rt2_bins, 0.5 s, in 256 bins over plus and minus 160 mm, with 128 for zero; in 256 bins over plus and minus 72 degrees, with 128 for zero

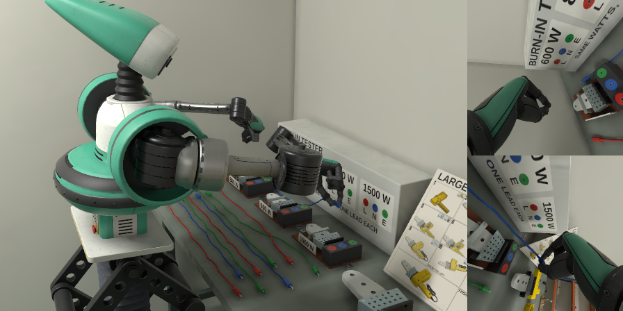R 532 -92 970, -7 -71 -70, 98 -16 6, 1, tips 14 35 125, 16 58 126, 7 45 63, -10 43 56, -22 42 51. L 528 450 982, -7 63 -77, -98 -18 -6, 0, tips 9 -42 123, 18 -48 124, 6 -45 65, -10 -42 58, -22 -41 52. Base. Camera -220 -1143 1559, 38 86 -34, 91 -41 -2

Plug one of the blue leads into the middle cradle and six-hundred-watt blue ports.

0 87 127 121 128 128 128 255 127 128 128 128 128 128 128 128 129 128 128 128 128 128 128 87 128 121 128 128 128 255 128 128 128 129 128 128 128 128 129 128 128 129 128 129 129 128 128 128
